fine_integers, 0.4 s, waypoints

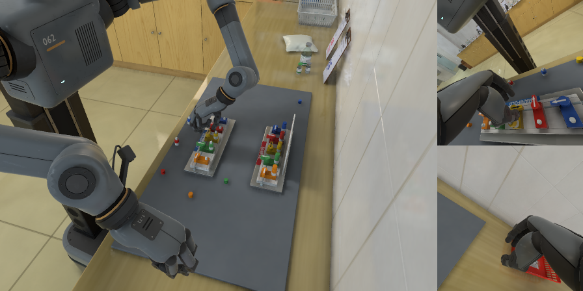R 611 -352 251, 1 1 -100, 100 3 1, 28, tips 17 24 123, 25 68 125, 6 69 124, -13 40 67. L 428 169 85, 0 0 -100, 87 49 0, 31, tips 17 -23 123, 26 -70 125, 6 -71 124, -13 -40 67. Base. Camera 786 -545 755, -29 66 -69, 92 40 0
61078,-35218,25113,21845,22564,169,2758,1665,2447,12327,2546,6839,12506,560,6871,12447,-1310,4018,6652,42820,16868,8479,-15769,-27104,-18,3060,1707,-2329,12342,2564,-7016,12463,560,-7062,12449,-1310,-4029,6684,0,0,0

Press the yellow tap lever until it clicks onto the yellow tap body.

61095,-35230,25100,21847,22565,168,2771,1660,2445,12323,2537,6846,12504,560,6877,12444,-1327,3983,6631,41844,14800,8316,-14137,-28032,31,2497,1615,-2508,12341,2554,-6715,12463,560,-6765,12449,-1312,-4031,6718,-3,0,1
